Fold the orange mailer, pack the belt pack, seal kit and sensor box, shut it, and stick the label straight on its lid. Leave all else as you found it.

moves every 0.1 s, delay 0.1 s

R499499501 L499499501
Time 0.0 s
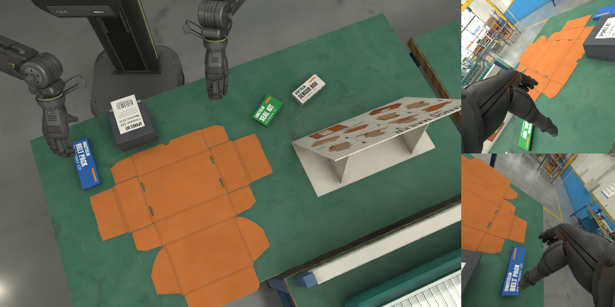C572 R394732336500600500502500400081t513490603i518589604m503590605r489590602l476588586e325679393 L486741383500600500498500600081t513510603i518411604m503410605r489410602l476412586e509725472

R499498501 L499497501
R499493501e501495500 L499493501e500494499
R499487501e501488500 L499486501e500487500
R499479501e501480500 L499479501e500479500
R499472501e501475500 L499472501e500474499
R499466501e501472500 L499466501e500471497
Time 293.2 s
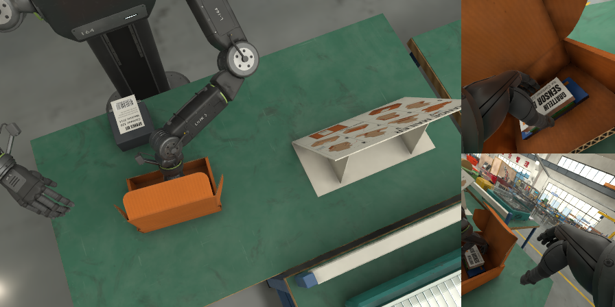C572 R404704291543590489566460436075t512496605i518583606m503583606r489583603l477582589e306682350 L458767304493600498472500596063t513499605i518424605m503424606r489423602l477423591e504715385

L500469512492502498500e516491506
L502459521487505497500
L507453529484509497500l499497499
L512450534483513497500
L520450535484515498500r500499500
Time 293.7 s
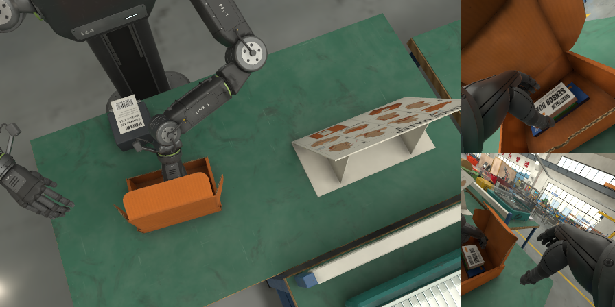C572 R404704291543590489566460436075t512496605i518583606m503583606r489583603l477582589e306682350 L458756308495599487477512597063t513499605i518423605m503423606r490423602l478424591e511713389

L529450536486515499500e548475544
L539452534488513500500t500501500i499498500m500498500r500498500l500497499e548470549
L547455532491509501500e545466553
L553458530494506502500t500502500i500498500m500498500r500498500
L556459528496503503500
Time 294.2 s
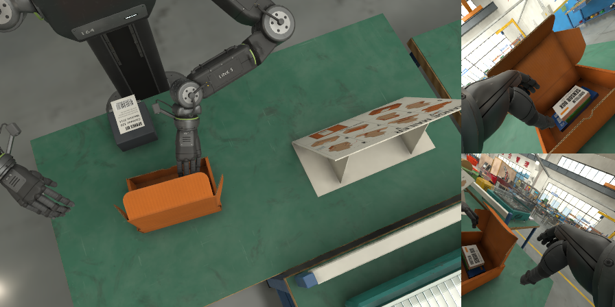C572 R404704292543590489566460436075t512496605i518583606m503583606r489583603l477582589e306682350 L469738320493595470494530595065t513499605i517422605m503422606r489422602l477421590e529704406

L557460527496502504500t500502500i500498500m500498500r500498500l499498499
L558460527496502504500
L558461527496502504500t500502500i500498500m500498500r500498500
L557461527496502504500
L557461526496502504500t500502500i500498500m500498500r500498500l500497498
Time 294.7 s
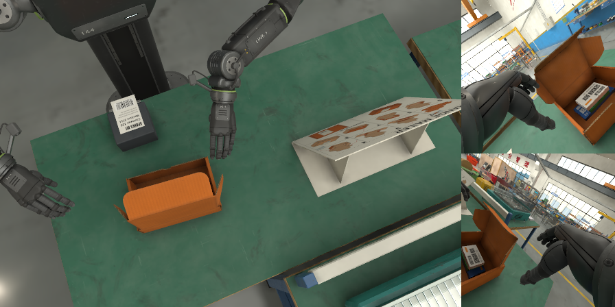C572 R404704292543590489566460436075t512496605i518583606m503583606r489583603l477582589e306682350 L491723331487593465496535594070t513502605i518420605m503420606r489419602l477421590e540690430

L557461526496502503500t500501500
L555462525496501503500t500501500i500498500m500498500r500498500l500496498
L550465523496501503500i500499500
L539472518497501503500
L524482511
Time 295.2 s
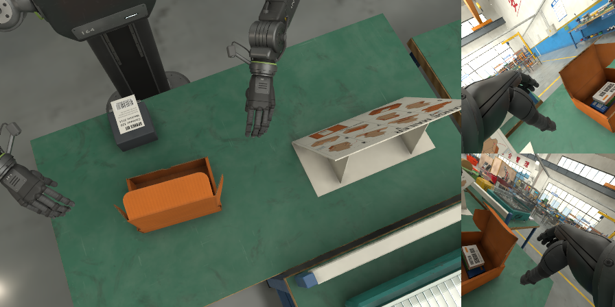C572 R404704292543590488566460436075t512496605i518583606m503583606r489583603l477582589e306682350 L512708340482590461497539592075t513504604i518417605m503417606r489417602l478419589e541678451

Ll499498499
hold
hold
hold
hold
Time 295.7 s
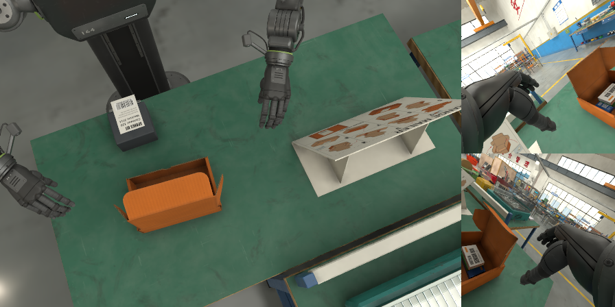C572 R404704292543590488566460436075t512496605i518583606m503583606r489583603l477582589e306682350 L519704343481589460497541591075t512504604i518417605m503417606r489416602l477419589e540676455

R506500499500495500500t500502501 L495501494500505500500i500501500m500501500r500501500
R513502495501489500500t500508501i500496501m500498500r500498500l500499500 L491501485501511500500t500499500i500502500r500502500l499499500
R521503492501483501500t500501500i500499500m500500499 L486502474501517500500t500495501i500503501
R527504489501478501500t501508501i500496501m500498500r500497500l499499501 L483503467501522500500t500498500i500502500m500501500e505510453
R530504489501475500500t500497499i500501499m500498500r500499500l499501500 L481503463501524500500t500496501i500502501r500501500e503512447
R532503490501474500500t500500499i500498499m500496500r500498500l499500500 L480502463501525500500t500490501i500505501m500503500r500502500l500501500e500513443
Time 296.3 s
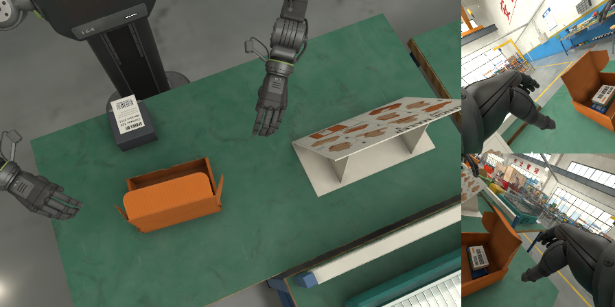C572 R409705290543590496575462446068t512500606i518581606m503582605r490581603l477579590e312689345 L515705336475590464510539591070t513501605i518419606m503418606r489418602l476418589e541678447

R532503491501474500500 L479501463501526500500t500501500i500499500m501500500e497512442
R533504491501474500500t500502500i500499500r500497500 L478501463500526501500t500494500i500503500m500502500r500502500l500501501e492515437
R538510488500477500500t501514500i500493501m500495500 L478501463500526501500t500505499i500497499e488514436
R542519486500481500500t500499500i500499500m500501500r500500499l500501500 L478502462500526501500t500501500i500498500m500501500r500502500l500502501e483513434
R538528488499488497500m500501500r500501500 L478503462501526500500t500490500i500505500m500504500
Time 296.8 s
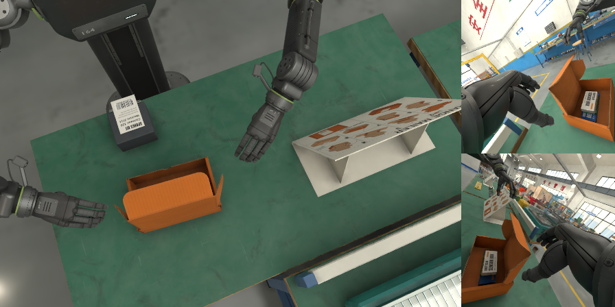C572 R420707286542590511588463470064t512502605i518579605m503578605r490578603l477579590e330699332 L508706323465590475537538585063t513496606i518422606m503420606r489420602l476419589e540683424

R529533492499494494500i500504499m500503500r500502500 L477504462501525500500t500500499i500503499m500502499
R517535497498499491500t500496499i500503500m500502500r500502500l500501500 L474510460500522500500t500496500i500502500m500502500
R508533500498501489500 L471517459500518501500t500493500i500503501m500503500
R502524501 L473526465498511502500t500494500i500502500m500502500
Rt500499500 L479533475496505505500t500504500i500499500m500498500r500499500l500499500
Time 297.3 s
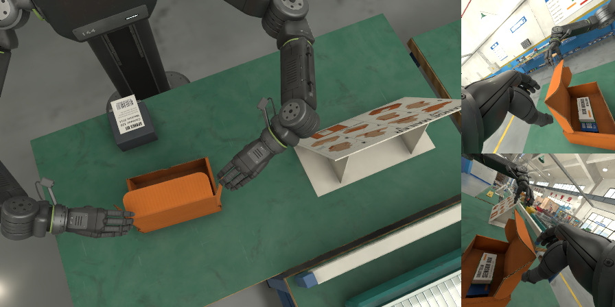C572 R433719282547587515588456483067t512500604i518580605m503579605r490580602l477580590e342707330 L499709306458590490564537567056t513492605i518424606m503424605r489422602l477421590e530687398

R500505501499501498500 L487536487494501507500t500512499i500494499m500495500r500498500l500498499
L494534496493499508500t500511499
L498524500494498506500
R500499502
L499505501
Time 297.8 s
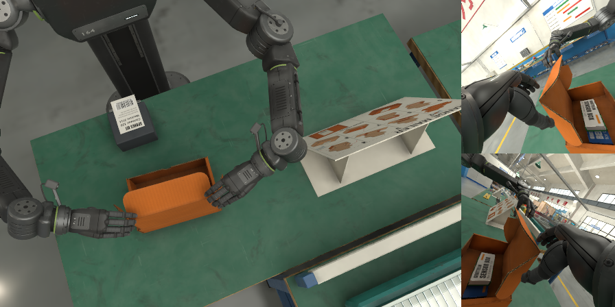C572 R433723282551585514586452482069t512499604i518580606m503579605r489580602l476581589e342710332 L493721299450586486564547561067t512500605i518421605m503420605r489420602l477422590e523696391

Lt500501500
hold
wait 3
R500499502 L499499502
L498499502
hold
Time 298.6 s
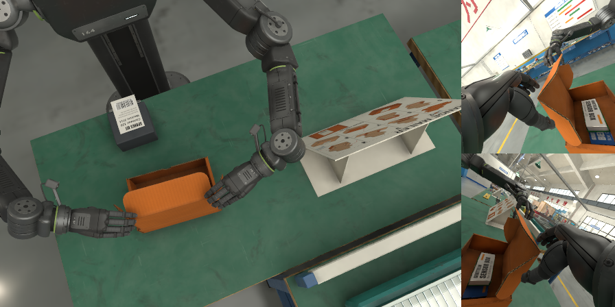C572 R433723282551585514586452482069t512499604i518580606m503579605r489580602l476581589e342710332 L493723299450585485562548561069t512501604i518420605m503420605r489420602l477422591e523697392

R500499502
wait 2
R502500503500502498500t500501500i500499500r500499500l500499500 L498500502499498501500t500499500i500501500m500501500r500501500l499498499
R503500504500505496500t500502500i500498500m500498500r500498500 L495501502497496503500t500498500i500502500m500502500r500502500l499499500e503504507
R505501505500507494500t500506501l500499501 L493502503496494505500t500494501i500503500
R505502506500508493500t500502500m500498500r500498500l500499501 L493502503496492506500t500498500i500502500m500502500l500499500
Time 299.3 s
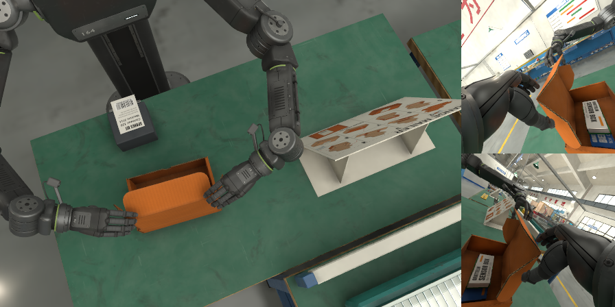C572 R434723283553584513584450480066t512500604i518578605m503578605r490579602l477580590e341711333 L492723299449584482560550562066t512500604i518422605m503421605r489421602l477422591e524698393

R506502506499508493500t500504500i500499500 L492502503496491506500t500495500i500502500r500501500
R506503507499508493500t500509500i500495500m500498500r500498500l500498501 L492502503496491506500t500490500i500505500m500503500r500502500l500501500
R506503507499509493500t500502500i500499500m500499500 L492502502495491506500t500499500i500501500m500501500
R506502507499509492500t501508500i500496500m500496500r500498500l500498501 L492502502495491506500t501493500i500505500m500503500r500502500l500501501
R506502506499509492500t501497500i500499500m500498500 L491503502495492506500t500504500i500499500m500501500
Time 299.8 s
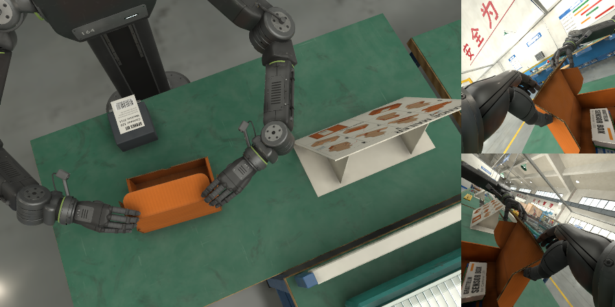C572 R437724285561579505577442471057t512506605i518575605m503576605r490576602l477578591e338714336 L489724300445578471549558565056t512494605i518426605m503424605r490424602l477423591e526702399

R506502506499508492500t500498500i500498500m500498500r500498500l500498501 L491503502496492506500t500502500i500501500m500502500r500502500l500502501
R506503506499508493500t500503500r500494500l500495501 L492503502496492506500i500499500
R506503507499508493500t501508500i500498500m500499500l500497500 L492503503496492506500t501501500
R503505511499504492500t501505500r500497500 L492504508495495506500
R500506515498500492500t500499500i500501500m500501500r500502500l500502500e498514514 L492506513494499506500i500499500l500499500
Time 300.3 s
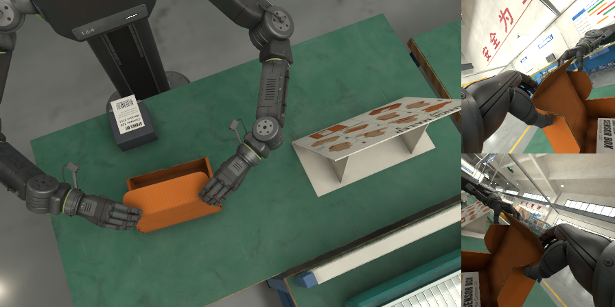C572 R439725286569572497567435464052t513509605i518573605m503574605r490570602l477573592e336718340 L486725300443572461537565567057t512496605i517427605m503426605r490426602l477424592e526707404

R497507518497497492500t500495500m500501500r500504500l501501500e499517516 L494507517493503505500
R496507518497495492500t500495500r500504500l500502500 L495508518493506505500m500499500r500499500
R496508517498493493500t500496500 L495508517494508505500t502501499
R496508515498491494500t501497500i500501500 L495508516495509504500
R496508513499490495500r500501500l500501500 L496508514496510504500
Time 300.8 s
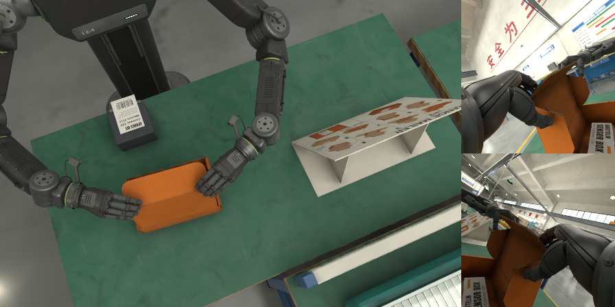C572 R438727292576565498562428468058t512504605i518575605m503574605r490574602l477576591e335724347 L483727305437565458535572560058t512496604i518426605m503425605r490425602l477424591e524714409

R496508512499489495500m500501500 L497508512496510503500t502500500i500499500
R497508512499489495500 L497508511496511503500
R497508511499489496500r500501500 L497508511497511503500t502500501l500499500
R497508511499489496500 L497508510497511503500i500501500
R497508510499490497500t501504500i500498500m500499500r500496500l500497500 L497507511498510503500m500499500r500499500l500499499
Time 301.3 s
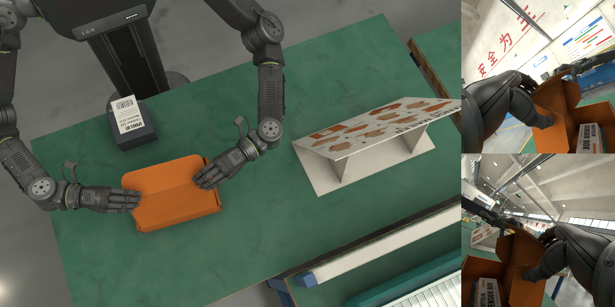C572 R437730297580560509560423479062t512502605i518576605m503576605r490576602l477576591e339730350 L482730310428560465540577550061t513497604i518424605m503425605r490425602l477424591e521718409

R497508511499492498500t501508500i500496500m500497500r500495500l500496500 L497507511498508502500
R496507511500494500500l500497500 L497507512500505500500l500499500
R496506511500499504500i500495500r500497500l499499499 L498505512502501497500l500501501
R496504511501503506500t501502500i500497500l499501499 L498504511504497495500l500501501
R497502508501504506500t501500500m500498500l499502499 L499502508504496495500l500499500
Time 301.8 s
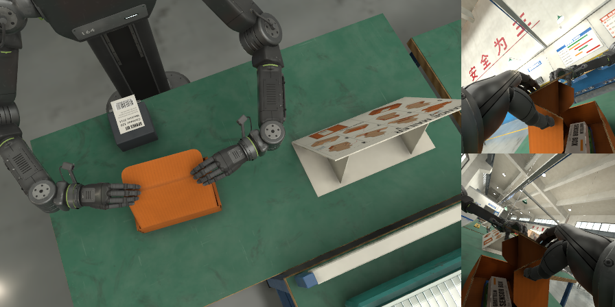C572 R435733301579559515561422485056t512507604i518575605m503576605r490570602l478569593e340731352 L481733314425559470543578546062t513498605i518424605m503424605r489424602l477423591e520720409

Rt501499500i499498500l499503498 L499501505
Rt501498500i499499500l499503498
Rl499503498
Rl499503498
Rl499503498
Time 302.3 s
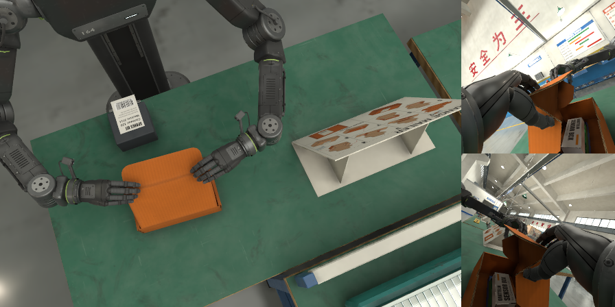C572 R435733302577563513564425482059t512505604i518576605m503576605r490570602l478568593e336730353 L481733316429563470544575550062t513498605i518423605m503424605r489424602l477422591e522719412

R500500501t500499500i499499500l499503498 Lt501498500
Rm500499500l499503498
Rl499503498 Li499502501
Rl499503498 L500500500t500498500
Rl499503498 Li499503500
Rl499503498
Rl499503498 L499500500
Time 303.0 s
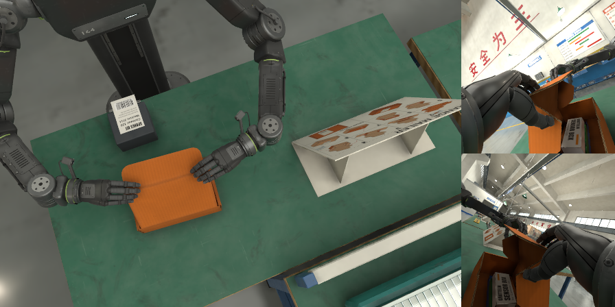C572 R435733302577563513564425482060t512504604i517576605m503576605r490570602l478568593e336730353 L481733316428563470544575550061t513497604i518423606m503424605r489424602l477422591e522719412

Rl499503498
Rl499503498 Li499503500
Rl499503498
R499500502500502502500i500499500m500499500l500501500 L499500502501498499500
R498501504500504505500i500500501m500500501l500500501 L499501505503496496500
R497502507500507508500t500499500i500501500m500501500r500501500l500501500 L499502508504494494500r500499500
R496503509501508509500t500498500i500501500m500501500r500502500e477482498 L499502510506492493500
R496502510501509510500e476479496 L499503510506491492500t500500501i499503501
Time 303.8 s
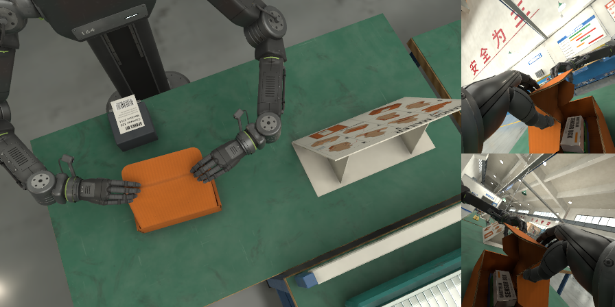C572 R434733303575565511566427481062t512504604i518577605m503578605r490570602l478568593e334728353 L481734316430565469545573552061t512497604i518423605m503424605r489424602l477422591e524718414

R496503510501509510500l500501500e477476494 L499503510506491492500i499504501
R496502509501509510500 L499503510506491492500
R496503509501509510500i499499500 L499503510507491492500t500501500
R496502508502508510500t500499500m500499500r500501500l500501500 L499503509507491492500t500499500i499503500r500504500l500504501
R497502507503507511500 L499503507508492492500t501494500i499505500m500502500r500505500
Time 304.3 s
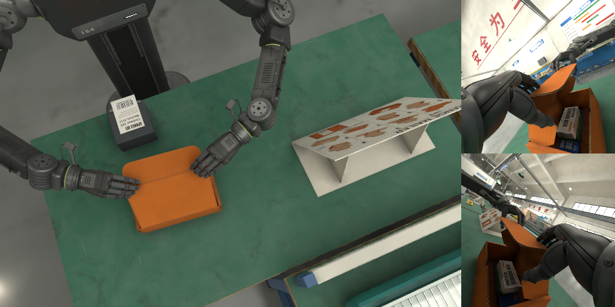C572 R432735306566575503572437471066t511502604i518579605m503580605r490571602l478570593e325719351 L481735320442575467545563563063t512497605i518422605m503423605r489423602l477422591e529713420

R498501505504506511500i498499500r500501500 L500502505509494493500i499504500
R499501504505505511500 L500502503511495493500t500503499i499501500m500499500r500495500l500497499
R500501502506505511500t500499500m500500499r500501500l500501500 L500502501512495493500t500507499i498500500
R500501501507504511500 L500502501512496493500m500498500e509473489
R500501500507504512500r500501500l500501500 L500502501512496494500i497501501r500498500l500498500
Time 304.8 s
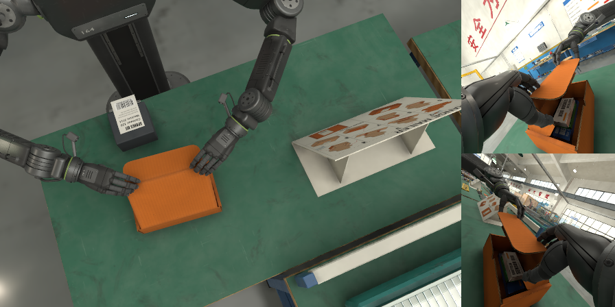C572 R431736308555584502578450462067t511501604i518580605m503580605r490573602l478571593e322713347 L480736322452583472545550574063t513497605i519421605m503422605r489423603l477423591e534705421

R500501501507504512500m501500500 L500501501512496494500
R500501501507504512500t500499500i498499501m501501501r500501500l500501500 L499501501512496494500t500501500m501500500r500499500l500498499
R500501501507504512500 L499501501512496493500
R500501501507504511500i499500500r500501500l500501500 L499501501512496493500t500501500i498501500r500499500l499497499
R500501501507504511500r500501500 L499501501512496493500
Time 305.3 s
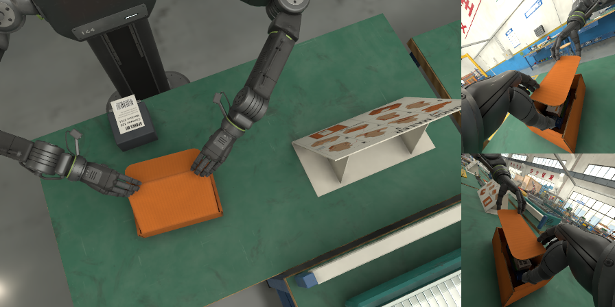C572 R431737309543590507582465455069t511500604i517581605m503582605r489574602l478572593e325712344 L481737323460590483545536582068t513500604i518420606m503420605r489421603l478422591e536696417

R500501501507504511500t501499500i499501500m499500500r500501500l500501500 L499501500512496494500t500501500i498500500m500499500r500499500l499497499
R500501501506503512500r500501500 L499502500512496494500m499500500
R501501501506503512500t501498500i499501500r500506500l499505498 L499502500512496494500t500501500r500498500l500499499
R501501501506503512500m500499500r500507500l499507498 L499502501512497493500i499499499
R501502501507504512500i500500501m501500500l499507498 L499502501512497493500t500501500m500499500
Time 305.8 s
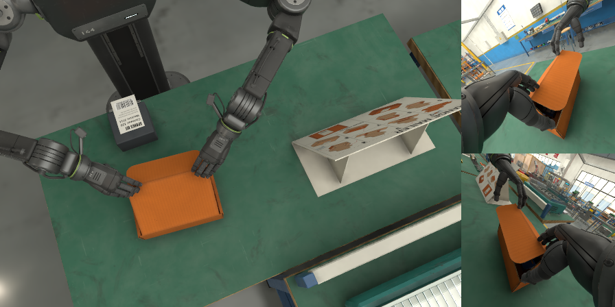C572 R431737309528595514584483448071t512498604i517582605m503582605r489576602l478574592e329712340 L480737323468595497542517589070t513502604i517420606m503419605r489419603l477419590e536691412

R501501502507504511500l499506498 L499502501512497493500
R500501502507504511500r500501500l500504498 L499501501512496494500t500501500i499499500l499496499
R500501502506503511500i501499500r500501500 L499501501511496494500i500499500
R500501502505502509500l500502499 L499500502509497495500i500499501
R500500502503502506500 Li501500501
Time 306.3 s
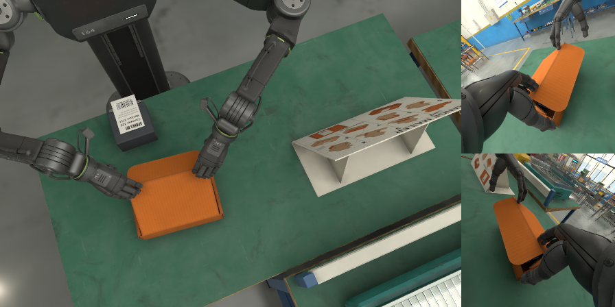C572 R430738310514596522582501443073t512497604i517583606m504582605r489582602l477580590e335712336 L481738324476597511539499592073t513503604i516418605m503418605r489418603l477418589e534688407

Ri500498500
Li501501500
L499500501i501502500
hold
hold
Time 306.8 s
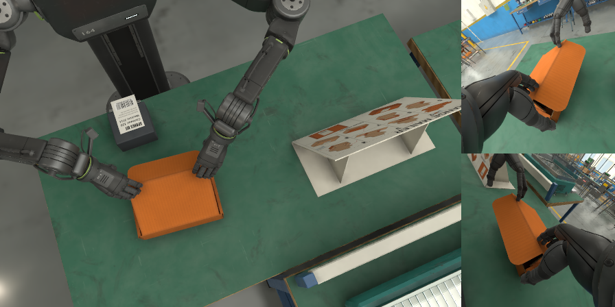C572 R430738310510596524581506442073t512497604i518582605m504582605r489582602l477581589e337711335 L481738324479597515537494593073t513503604i517417605m503418605r489418603l476417589e534687405

hold
R499500501
R499501500
hold
hold
Ri499498500
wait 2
R496488495500499500500t500495500i499501501m500505500r500505500l500504498e499491495
R495478489499498500500t500498500i500501500m500502500r500502500l500502499e498480490
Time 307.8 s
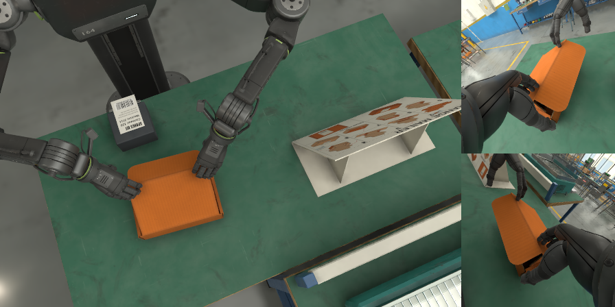C572 R430738310510596524581506442073t512497604i517582605m504582605r489582602l477582589e337711335 L480738324479597515537494593073t513503604i518418605m503418605r489418603l476417589e534687405

R499478482497494500500t500494499i500506499m500507500r500506500l499505497e504479487
R507485478495490500500i501507498r500505500l499504498
R516496475492485500500
R523503473490481501500 L500499500501500500500t500502500i500499500m500498500r500498500l500499499
R527507472488478501500 L500498495503499498500
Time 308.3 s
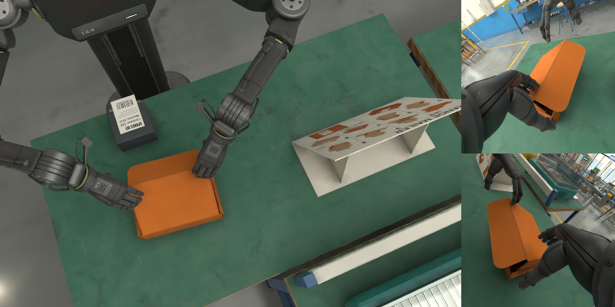C572 R431733303508597521586504449081t512490603i518589604m504589605r489590602l476588586e339706331 L480738324479597515537494593073t513503604i518418605m503418605r489418603l476417589e534687405

R528510472487477501500 L500497490506497496500i500499500r500498500l500499500
R528511472487477500500 L497497488506495495500i500499500m500499500l500500501
R528511472487477500500 L494497488505493495500
R528511472487477500500 L491498492502491497500l501500500
R528510472487477500500 L489499495499489498500t500499500i500501500m500501500r500500499l500499500
